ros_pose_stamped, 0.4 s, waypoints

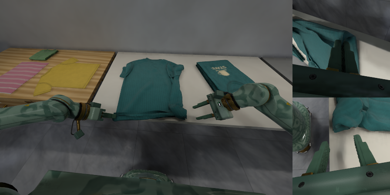R 426 -225 66, 9 57 -82, 96 17 23, 46. L 378 190 54, 31 -59 -75, 31 80 -51, 3. Base. Camera 166 6 487, 62 5 -78, 8 -100 0
right_pose: {position: {x: 0.4264, y: -0.2246, z: 0.0658}, orientation: {x: -0.585, y: -0.752, z: -0.265, w: 0.146}}
right_gripper: {position: 0.0459}
left_pose: {position: {x: 0.3779, y: 0.1896, z: 0.0537}, orientation: {x: 0.104, y: 0.929, z: -0.295, w: 0.198}}
left_gripper: {position: 0.0033}
base: {forward: 0.0000, left: 0.0000, turn_left: 0.000}

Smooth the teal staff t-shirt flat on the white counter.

right_pose: {position: {x: 0.4302, y: -0.2138, z: 0.0539}, orientation: {x: -0.656, y: -0.683, z: -0.233, w: 0.221}}
left_pose: {position: {x: 0.3778, y: 0.1895, z: 0.0538}, orientation: {x: 0.104, y: 0.929, z: -0.296, w: 0.198}}
left_gripper: {position: 0.0000}
base: {forward: -0.0002, left: 0.0000, turn_left: 0.000}
